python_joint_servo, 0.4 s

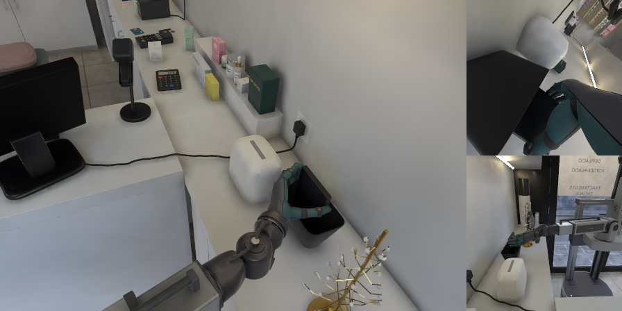R joints 76 89 92 -93 22 3, 294 -758 158, -2 -100 -3, 100 -2 0, 93, tips 15 -6 123, 21 107 117, 4 108 120, -12 108 118, -28 102 98. Torso joints 604. Camera -75 -385 727, 66 -30 -69, -39 -92 3
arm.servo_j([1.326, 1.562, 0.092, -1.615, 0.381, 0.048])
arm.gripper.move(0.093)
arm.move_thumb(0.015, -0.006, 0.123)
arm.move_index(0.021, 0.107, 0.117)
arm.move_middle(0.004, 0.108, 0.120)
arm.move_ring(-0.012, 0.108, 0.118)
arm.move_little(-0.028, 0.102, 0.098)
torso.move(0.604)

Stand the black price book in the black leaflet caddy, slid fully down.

arm.servo_j([1.325, 1.523, 0.093, -1.528, 0.380, -0.045])
arm.gripper.move(0.084)
arm.move_thumb(0.012, 0.030, 0.120)
arm.move_index(0.021, 0.081, 0.121)
arm.move_middle(0.005, 0.096, 0.122)
arm.move_ring(-0.012, 0.094, 0.121)
arm.move_little(-0.028, 0.102, 0.099)
